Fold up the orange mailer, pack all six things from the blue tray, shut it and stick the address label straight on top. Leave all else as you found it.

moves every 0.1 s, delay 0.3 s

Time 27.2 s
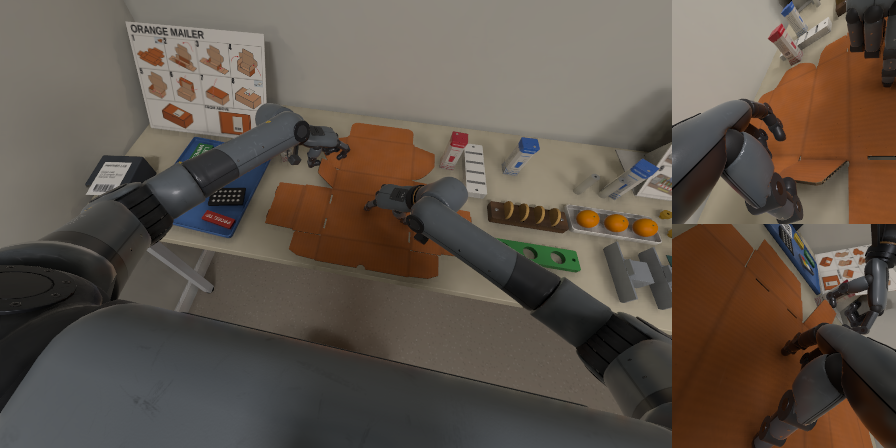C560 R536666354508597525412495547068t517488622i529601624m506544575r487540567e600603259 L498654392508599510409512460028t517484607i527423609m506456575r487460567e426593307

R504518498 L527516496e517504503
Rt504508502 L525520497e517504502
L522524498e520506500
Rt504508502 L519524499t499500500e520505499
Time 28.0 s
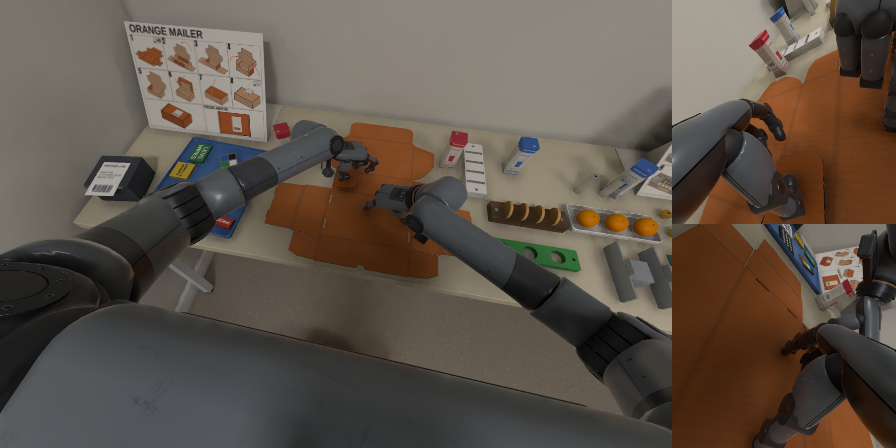C560 R536666354508597524412496547069t517487622i529601624m506544575r487540567e599603259 L518667387512599505410513459027t518483607i527423609m506456575r487460567e441597309

Rt504508503 Lt499501501
hold
L497497504
L487484506
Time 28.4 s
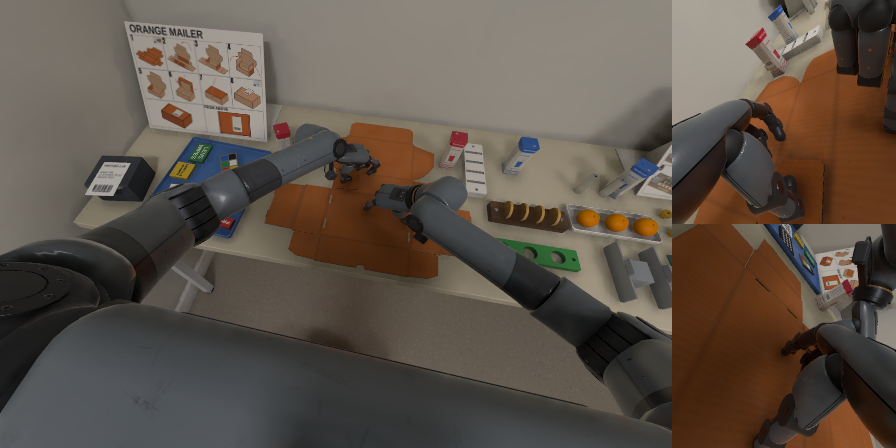C560 R536666354508597524412495547069t517487622i529601624m506544575r487540567e599603259 L519667387512599505410513459028t518484607i527423609m506456575r487460567e441597309

L478473505
L473473501498499499500
R504518498 L476480491496497498500
L485487473493494496500
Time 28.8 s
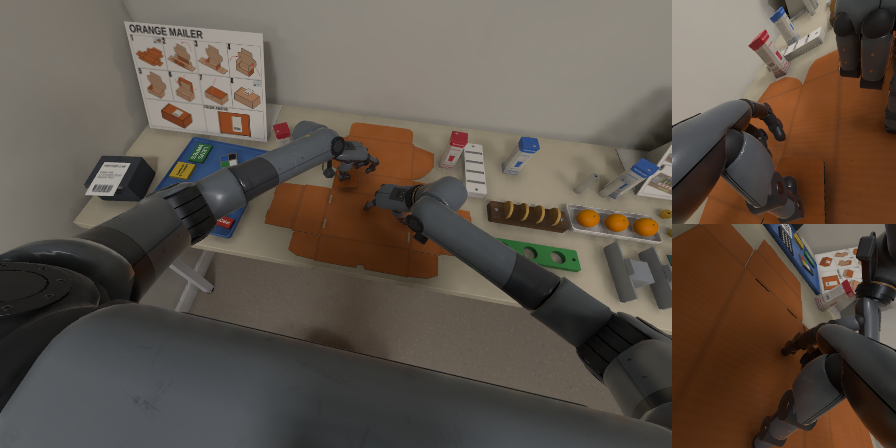C560 R536666354508597524412495547068t517488622i529601625m506544575r487540567e599603259 L515662388512599505410513459028t517484608i527423609m506456575r487460567e434595309

Rt504507502 L494494458490493495500
L497501451489492495500
L497507451489492495500
L497512451489493495500
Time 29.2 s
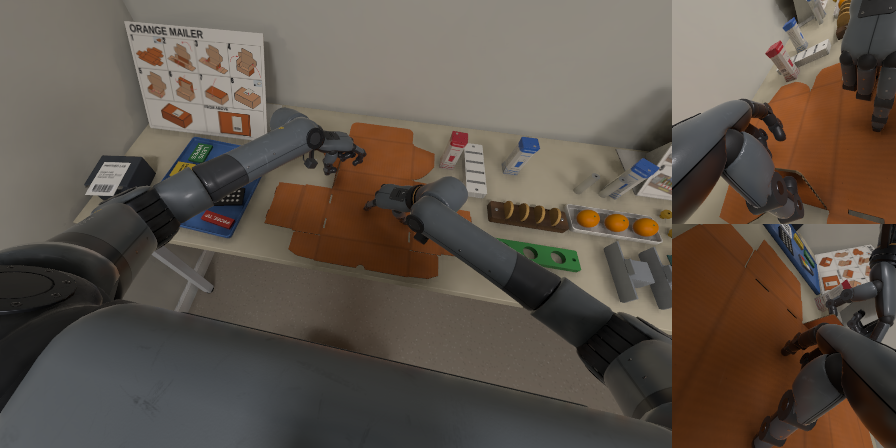C560 R536666354507597524412495547069t517488622i529601625m506544575r487540567e599603259 L507653379516599500413514453028t517484608i527423609m506456575r487460567e420597301

L497514451489493496500
L497516450489493496500
L496516451489493496500
L496516452489493496500
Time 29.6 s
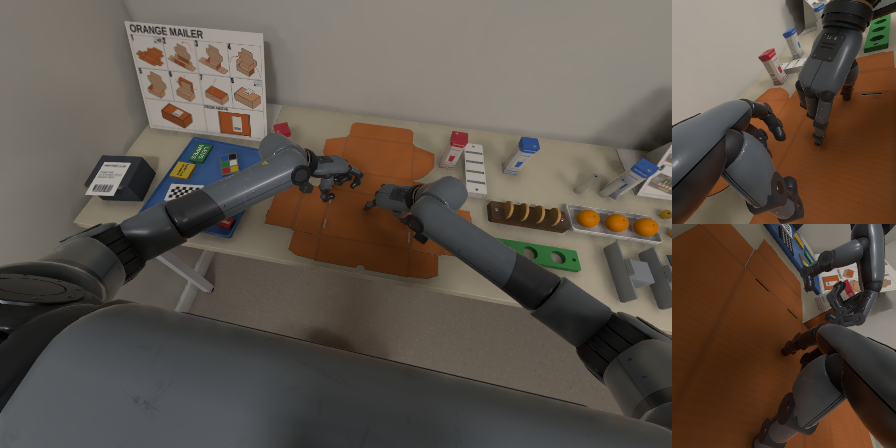C560 R536666354508597524412495547069t517487622i529601625m506544575r487540567e599603259 L505655357524596488420512441028t517484608i527423609m506456575r487460567e410602287

L496515452490494496500
L496515451490494496500
L497513459491494497500
L499508478
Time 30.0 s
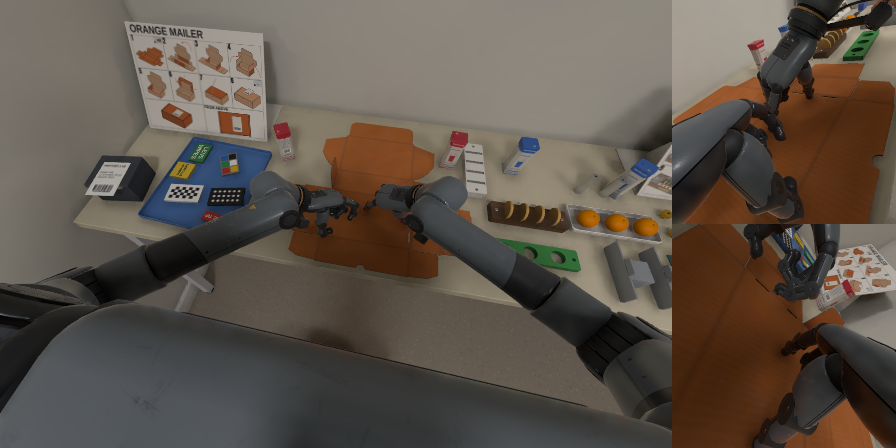C560 R536666354508597524412495547069t517487622i529601625m506544575r487540567e599603259 L504661334531592476427507432028t517484608i527423609m506456575r487460567e404605270

hold
hold
L500502504499500500500
hold
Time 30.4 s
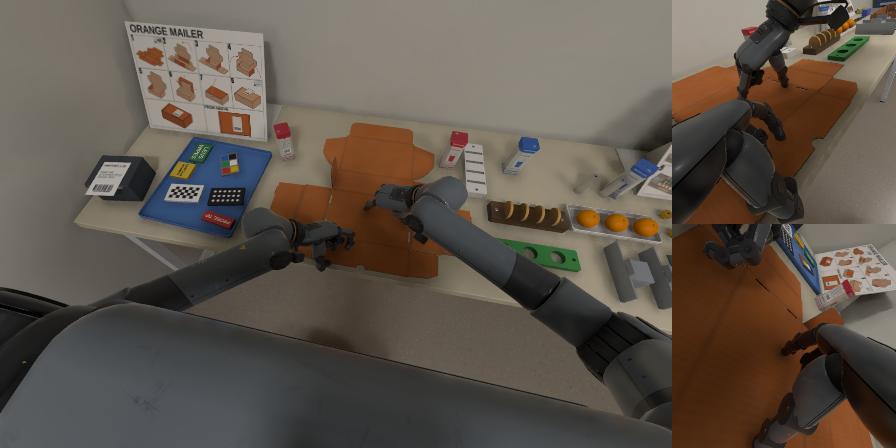C560 R536666354508597524412495547069t517487622i529601625m506544575r487540567e599603259 L503665320536588471432503426028t517484608i527423609m506456575r487460567e402606260

Rt504508502
Rt504509502
hold
hold
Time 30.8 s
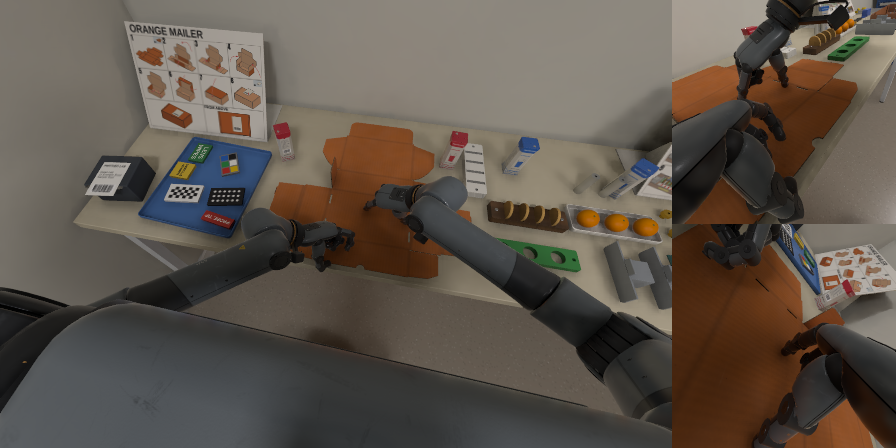C560 R536666354508597524412495547069t517487622i529601625m506544575r487540567e599603259 L503665320536588470432503426028t517484608i527423609m506456575r487460567e402606260

hold
Rt504508502
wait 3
Rt504507502
Rt503507502
hold
Rt503507502
hold
Rt503507502
Rt503506502
hold
Rt503506501
hold
Rt503506501
Rt503505501
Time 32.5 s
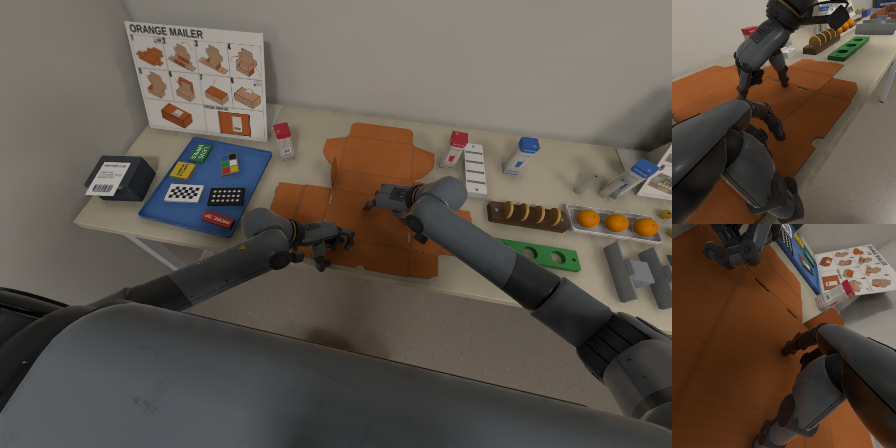C560 R536666354508597524412495547069t517486621i529601625m506544575r487540567e599603259 L503665320536588470432503426028t517484608i527423609m506456575r487460567e402606260

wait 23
L501509501
L502516500
Rt504506502 L502516501
L501511503
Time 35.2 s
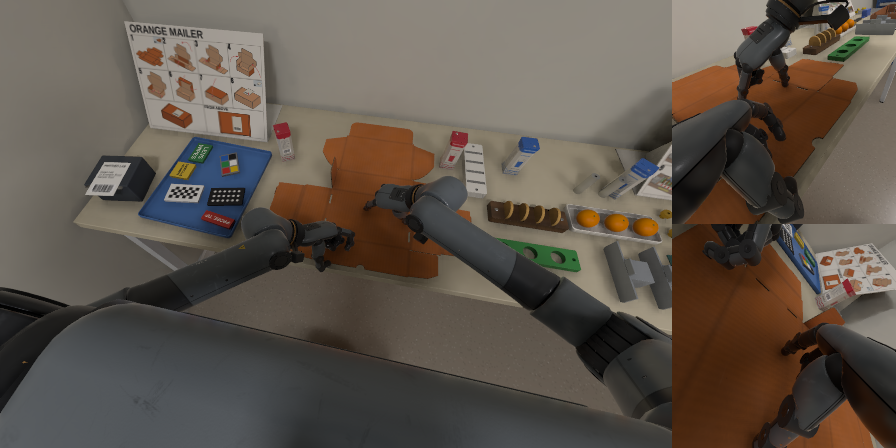C560 R536666354508597524412496547069t517487621i529602624m506544575r487540567e599603259 L503665320536588470432503426028t517484608i527423609m506456575r487460567e402606260

L501506503
L500503502500500500500
Rt504506501 L501503502
Rt504505501 Lt500500499
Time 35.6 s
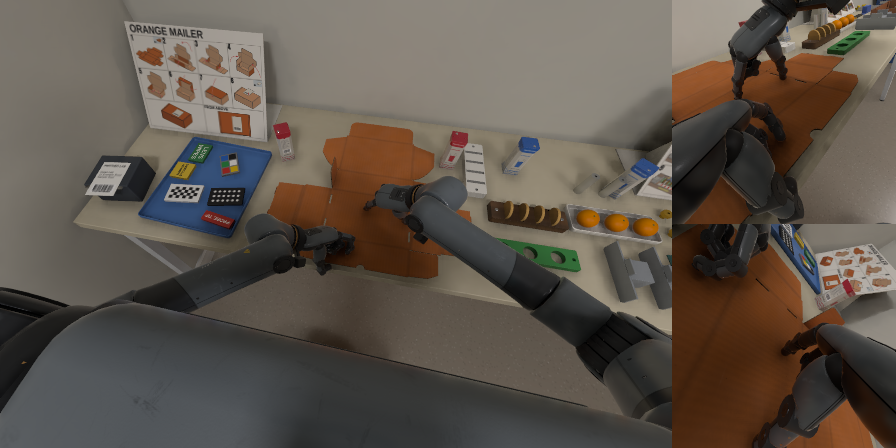C560 R536666354508597524412495547070t517486621i529601625m506544575r487540567e599603259 L503670320536588470432503427029t518485608i527423609m506456575r487460567e404607260

hold
Rt504506502
Lt499500500
hold
hold
Rt504506501
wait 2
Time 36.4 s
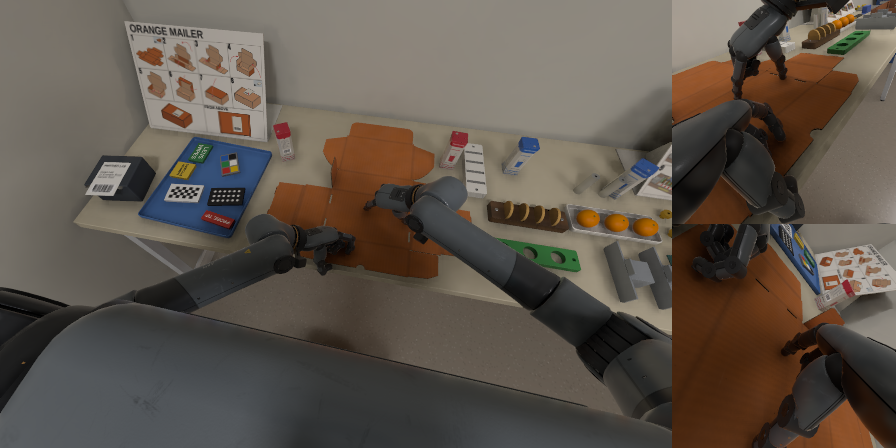C560 R536666354508597524412496547069t517487621i529601625m506544575r487540567e599603259 L503670320536588470432503427028t518484607i527423609m506456575r487460567e404607260

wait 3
L501502507t499501501
L501502511
L502502513
L502501513t498500500
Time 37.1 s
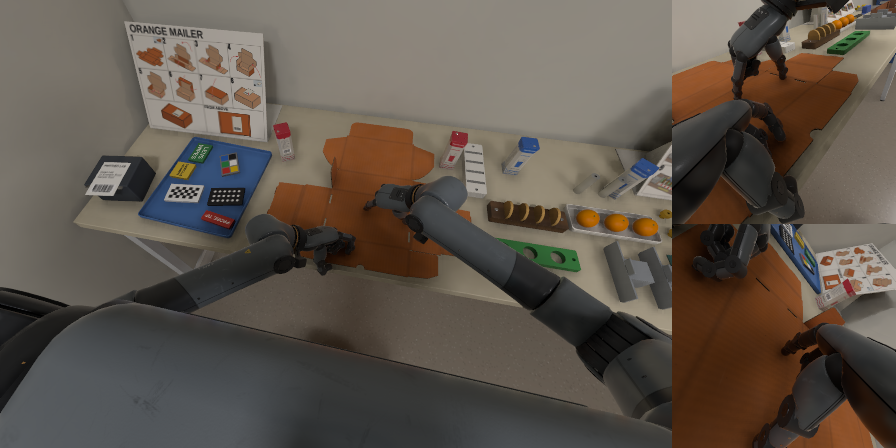C560 R536666354508597524412496547069t517487621i529602624m506544575r487540567e599603259 L503670320536588470432503427028t518484608i527423609m506456575r487460567e404607261

L502500510
L501498509
L501496508t496496498
L501495506
